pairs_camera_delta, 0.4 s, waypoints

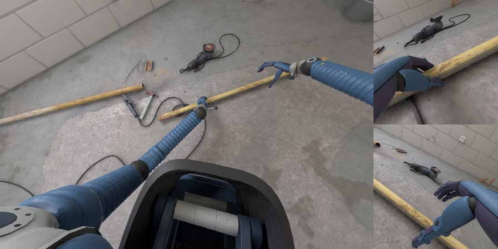R 519 -305 879, -29 33 90, -46 -87 17, 112, tips 15 -22 141, 23 105 142, 6 105 142, -10 106 137. L 169 -143 1038, 50 11 86, 30 91 -29, 24, tips 17 -54 142, 23 -97 142, 6 -89 142, -10 -86 137. Camera 958, -12 -34 -93

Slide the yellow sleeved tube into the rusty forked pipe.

R: position x=+0 y=+1 z=+1 grip=+1 thumb thumb_x=+0 thumb_y=+0 thumb_z=+0 index index_x=+0 index_y=+0 index_z=+0 middle middle_x=+0 middle_y=-1 middle_z=+0 ring ring_x=+0 ring_y=+1 ring_z=+0 | L: position x=-2 y=-4 z=-11 rotation rx=+0.4 ry=-0.5 rz=+0.1 grip=-15 thumb thumb_x=+8 thumb_y=-38 thumb_z=-20 index index_x=+1 index_y=+21 index_z=-1 middle middle_x=+1 middle_y=+13 middle_z=-1 ring ring_x=+0 ring_y=+4 ring_z=-1
